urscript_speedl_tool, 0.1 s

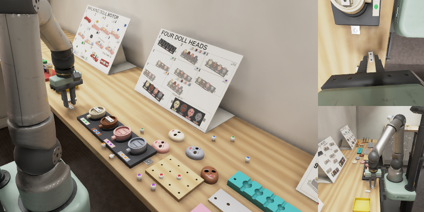R -327 530 877, 0 100 0, -66 0 -75, 21. Base. Camera 558, 3 52 86, 100 -5 0

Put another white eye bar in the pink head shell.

speedl(in_tool([0.000, 0.000, 0.024, 0.00, 0.00, 0.00]), a=5)
rq_move(207)
set_base([0.000, 0.000, 0.00])
